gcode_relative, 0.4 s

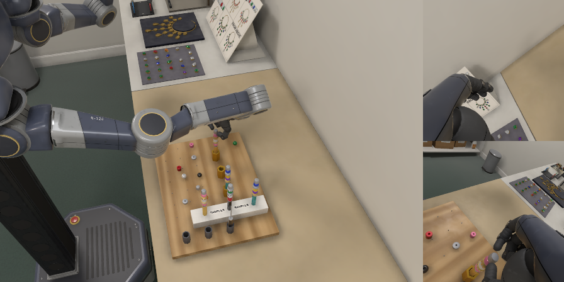R 572 -61 149, -15 -3 -99, -40 91 3, 10, tips 17 29 106, 17 65 108, 7 43 74, -10 40 66, -21 39 60. L 505 338 417, 0 0 -100, -100 0 0, 96, tips 15 12 123, 21 -106 124, 4 -106 125, -13 -107 122, -28 -104 102. Base. Camera 390 -814 974, 15 65 -74, 97 -23 -1

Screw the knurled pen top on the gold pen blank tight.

T1 G91 G1 X0.0 Y0.0 Z0.0 A0.0 B0.0 C0.0 S1.7
T1 M100 (thumb) 0.0 3.0 0.0
T1 M100 (index) 0.7 -6.8 0.3
